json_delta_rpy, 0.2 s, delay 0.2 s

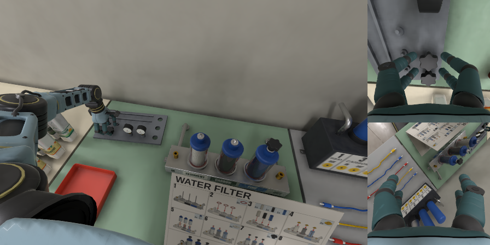R 375 -435 1254, 12 47 -88, 34 81 48, 112, tips 19 -66 131, 19 66 131, -19 66 131, -19 -66 131. L 436 584 851, 0 0 -100, -95 -31 0, 44, tips 19 30 131, 19 -30 131, -19 -30 131, -19 30 131. Base. Head 25 50. Camera 123 33 1507, 58 27 -76, 42 -91 0

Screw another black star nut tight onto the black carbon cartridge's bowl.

{"right": {"position": {"x": 0.2, "y": -0.3, "z": -0.1}}}
